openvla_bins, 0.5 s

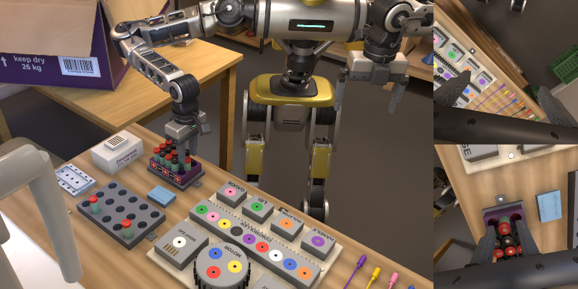R -81 29 1096, -1 79 61, -63 47 -62, 34. L 331 -87 885, -1 79 62, 100 5 -5, 110. Base. Camera 797, 1 -79 -62

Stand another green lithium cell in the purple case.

86 163 62 128 129 128 78 128 128 128 128 128 128 255 128 128 128
